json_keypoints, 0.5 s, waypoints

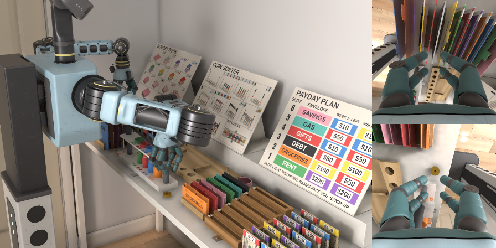R 323 -148 108, 0 0 -100, -99 -12 0, 22, tips 19 -19 131, 19 19 131, -19 20 131, -19 -20 131. L 413 376 206, 2 -2 -100, 98 19 1, 23, tips 19 19 131, 19 -20 131, -19 -19 131, -19 19 131. Base. Camera -395 -1441 788, 49 80 -34, 85 -52 0
{"right": {"points": [323.0, -147.9, 228.5, 344.0, -145.0, 108.5, 302.2, -150.2, 108.5], "thumb": [18.6, -19.3, 130.9], "index": [18.6, 19.1, 130.8], "middle": [-18.6, 19.7, 130.8], "ring": [-18.6, -19.6, 130.9]}, "left": {"points": [410.9, 377.7, 325.6, 433.7, 379.8, 205.8, 391.8, 371.8, 205.3], "thumb": [18.6, 19.3, 131.3], "index": [18.6, -19.5, 131.3], "middle": [-18.6, -19.4, 131.0], "ring": [-18.6, 19.3, 131.1]}, "base": [0.0, 0.0, 0.000]}

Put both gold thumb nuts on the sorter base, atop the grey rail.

{"right": {"points": [318.8, -153.3, 162.5, 339.8, -150.4, 42.6, 298.0, -155.9, 42.5], "index": [18.6, 19.1, 130.7], "middle": [-18.6, 19.7, 130.7], "ring": [-18.6, -19.7, 130.9]}, "left": {"points": [461.1, 506.2, 296.1, 482.1, 513.5, 176.2, 441.7, 499.5, 176.0], "thumb": [18.5, 19.9, 131.3], "index": [18.6, -19.9, 131.2], "middle": [-18.6, -19.5, 131.0], "ring": [-18.6, 19.8, 131.1]}, "base": [-0.1, 0.1, 0.000]}
